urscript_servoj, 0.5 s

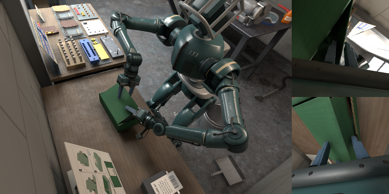R joints 96 26 -97 111 -103 71 -2, 446 -10 892, 30 20 -93, -95 3 -30, 53. L joints 92 56 -122 111 -147 -18 -28, 464 77 884, 32 -91 -26, 40 -12 91, 20. Torso joints 311. Base. Camera 740 542 1647, -40 -50 -77, -86 49 13
servoj([1.6820, 0.4533, -1.6915, 1.9399, -1.8029, 1.2417, -0.0315]) # right
rq_move(131) # right
servoj([1.6090, 0.9754, -2.1215, 1.9339, -2.5657, -0.3136, -0.4916]) # left
rq_move(209) # left
set_torso([0.311])
set_base([0.000, 0.000, 0.0000])

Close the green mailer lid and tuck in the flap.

servoj([1.6802, 0.4531, -1.6932, 1.9385, -1.8059, 1.2404, -0.0300]) # right
rq_move(134) # right
servoj([1.8331, 1.1399, -2.3444, 1.9920, -2.7124, -0.4182, -0.3604]) # left
rq_move(210) # left
set_base([0.000, 0.000, 0.0003])
